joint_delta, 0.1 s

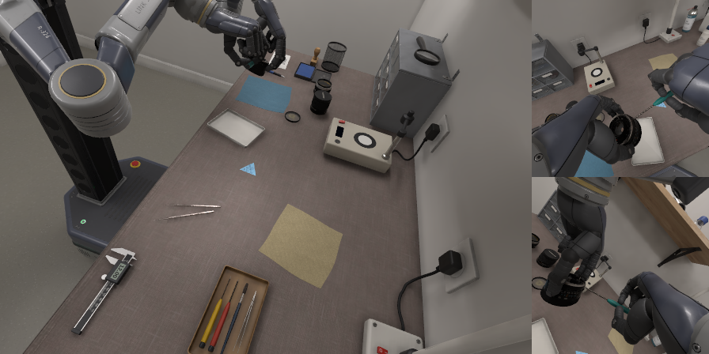R joints 17 79 -76 112 22 -93 62, 515 9 253, 46 -4 -89, 86 27 44, 0, tips 18 35 107, 19 54 109, 7 45 64, -10 43 57, -22 42 52. L joints 35 68 -51 100 62 -101 55, 496 107 220, -23 -36 -91, -97 0 25, 56, tips 16 -13 125, 24 -83 125, 6 -84 125, -10 -43 55, -22 -42 51. Torso joints 540. Camera 685 -605 596, -8 65 -75, 94 30 16

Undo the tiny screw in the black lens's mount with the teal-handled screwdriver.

R500500499500500500500500t500505498i500496498m500500500l500500500 L500501500500500500500485t502478497i499510499m500511498r500500500l500500500
